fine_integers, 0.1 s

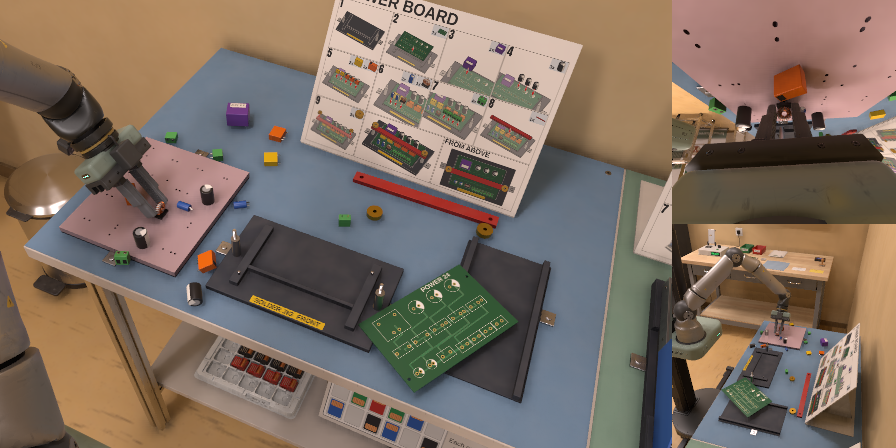R 491 200 22, 0 -60 -80, 100 2 -2, 21. Base. Camera -12 -298 760, 61 22 -76, 40 -92 6
49137,20022,2232,18273,18806,-6281,2123,0,0,0

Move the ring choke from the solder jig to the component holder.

49136,20022,2138,18275,18806,-6274,0,2,4,1
